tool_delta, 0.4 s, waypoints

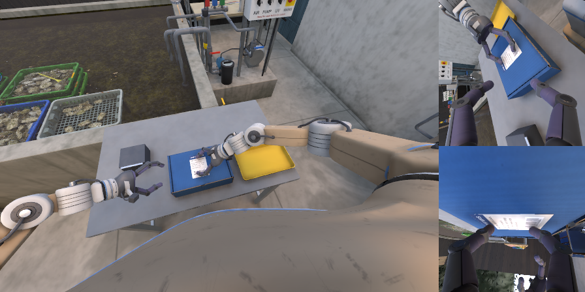R -95 622 285, -72 69 -5, 11 5 -99, 61, tips 0 -39 146, 0 38 146. L -229 544 202, 62 61 49, -18 72 -67, 66, tips 0 42 146, 0 -41 147. Base. Camera 720, 0 85 52, 100 0 0

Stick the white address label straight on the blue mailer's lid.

R500500458504502503501t500500500i500501502 L499500500500500500501t500500500i500500500 B500500500
